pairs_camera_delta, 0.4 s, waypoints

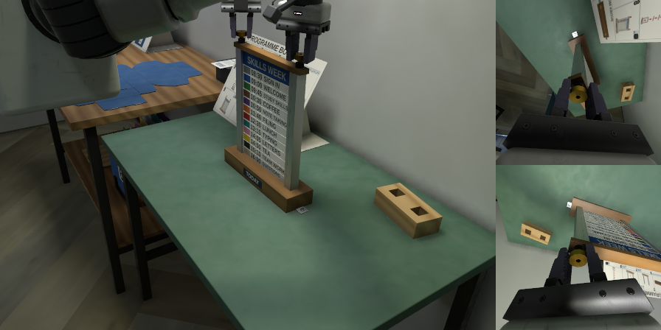R 110 -229 901, -1 87 50, -85 -27 45, 27. L -16 -331 1077, -1 87 49, 100 2 -2, 27. Camera 1337, 1 -87 -50

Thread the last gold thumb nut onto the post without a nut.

R: position x=+1 y=+3 z=-2 rotation rx=-0.4 ry=+47.3 rz=+27.0 grip=-27 | L: position x=+1 y=+4 z=-5 rotation rx=-0.4 ry=+47.3 rz=+27.1 grip=-27
